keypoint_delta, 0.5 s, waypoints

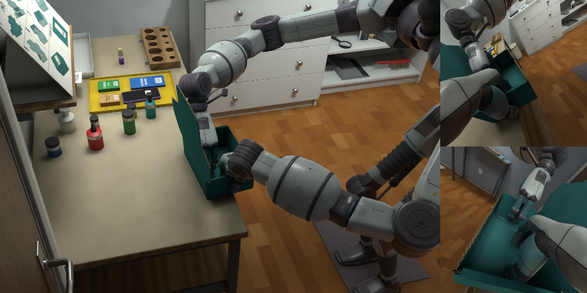R -15 1090 1189, 0 100 0, 20 0 -98, 54, tips 21 20 153, 30 95 154, 5 94 154. L 70 1078 1053, 0 100 0, 36 0 -93, 23, tips 19 -52 152, 30 -95 155, 6 -96 156. Base. Camera 1913, 2 66 76, 100 -2 0

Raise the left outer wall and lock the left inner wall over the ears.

R500515502503501484498501514t500504500i500498500m500500500 L496502500493499522510499479t505470486i500523496m500516495 B500500500
